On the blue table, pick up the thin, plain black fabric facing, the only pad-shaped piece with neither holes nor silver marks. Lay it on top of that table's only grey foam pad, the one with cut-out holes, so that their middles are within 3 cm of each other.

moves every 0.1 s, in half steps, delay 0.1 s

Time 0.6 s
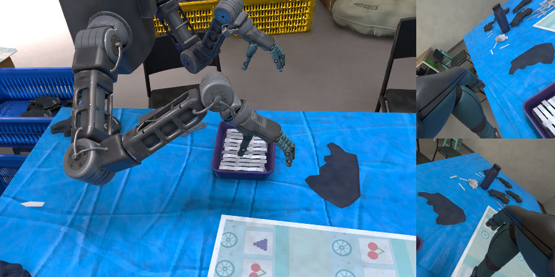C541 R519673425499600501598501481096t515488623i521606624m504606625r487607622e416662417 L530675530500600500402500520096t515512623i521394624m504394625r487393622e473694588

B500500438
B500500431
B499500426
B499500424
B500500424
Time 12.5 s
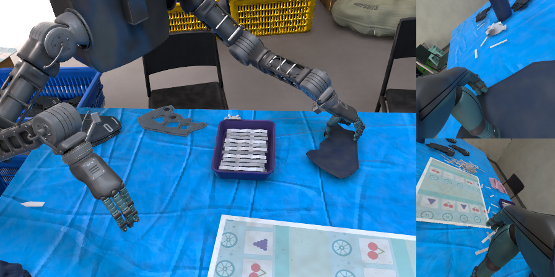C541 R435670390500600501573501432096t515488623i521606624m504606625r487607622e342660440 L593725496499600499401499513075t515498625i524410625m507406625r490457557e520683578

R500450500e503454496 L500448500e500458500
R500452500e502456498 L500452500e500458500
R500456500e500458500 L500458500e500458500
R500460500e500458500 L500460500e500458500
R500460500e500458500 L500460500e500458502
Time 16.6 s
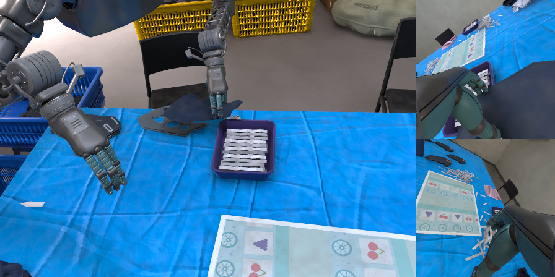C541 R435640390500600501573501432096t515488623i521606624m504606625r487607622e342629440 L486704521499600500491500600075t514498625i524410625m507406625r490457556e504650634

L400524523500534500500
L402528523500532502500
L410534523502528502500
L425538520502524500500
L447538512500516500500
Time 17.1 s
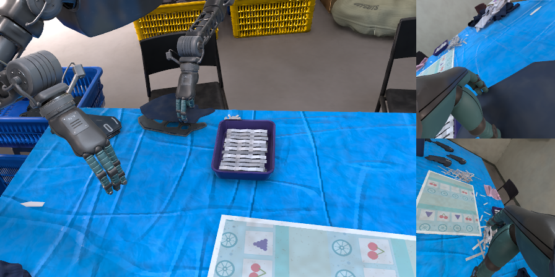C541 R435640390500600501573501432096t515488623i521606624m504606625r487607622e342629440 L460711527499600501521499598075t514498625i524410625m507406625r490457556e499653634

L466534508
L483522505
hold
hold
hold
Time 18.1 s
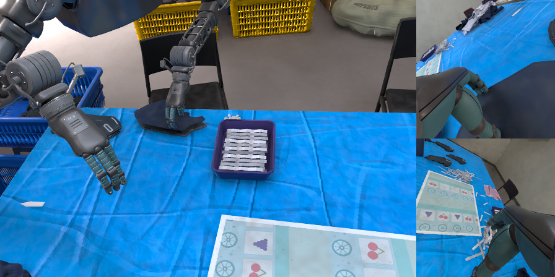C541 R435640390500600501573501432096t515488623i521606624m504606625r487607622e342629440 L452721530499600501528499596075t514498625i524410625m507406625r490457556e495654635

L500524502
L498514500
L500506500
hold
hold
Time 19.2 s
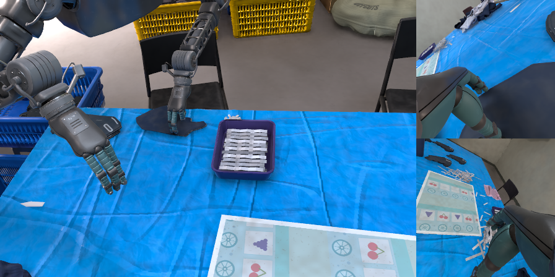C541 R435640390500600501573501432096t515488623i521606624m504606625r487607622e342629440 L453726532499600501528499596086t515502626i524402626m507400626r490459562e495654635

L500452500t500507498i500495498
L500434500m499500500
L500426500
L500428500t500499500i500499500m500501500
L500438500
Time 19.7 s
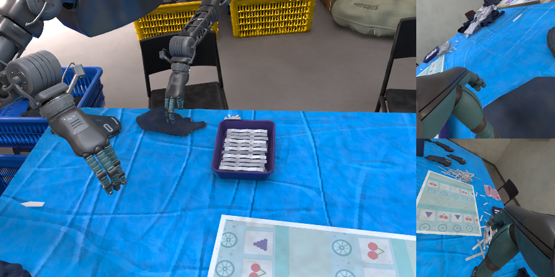C541 R435640390500600501573501432096t515488623i521606624m504606625r487607622e342629440 L453711532499600501528499596096t515513623i524394624m506393625r490460566e497652637

L500454500
L500476500
L500492500
hold
hold
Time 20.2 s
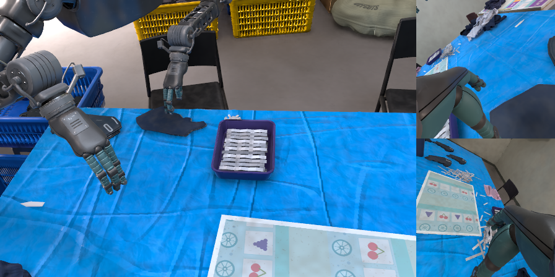C541 R435640390500600501573501432096t515488623i521606624m504606625r487607622e342629440 L453702532499600501528499596096t515512623i524394624m506394625r490460566e498651638

hold
hold
hold
hold
hold
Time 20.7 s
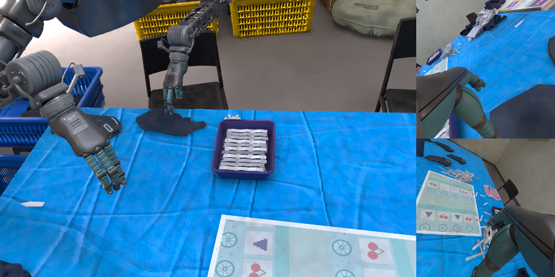C541 R435640390500600501573501432096t515488623i521606624m504606625r487607622e342629440 L453703532499600501528499596096t515512623i524394624m506394625r490460566e498651638

hold
hold
hold
hold
hold
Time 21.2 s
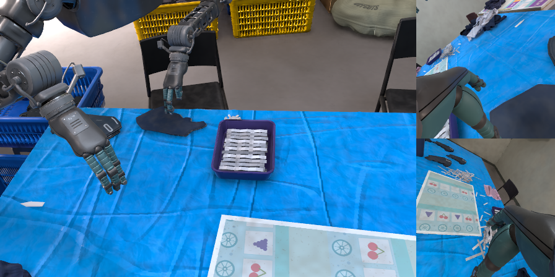C541 R435640390500600501573501432096t515488623i521606624m504606625r487607622e342629440 L453703532499600501528499596096t515512623i524394624m506394625r490460566e498651638

done
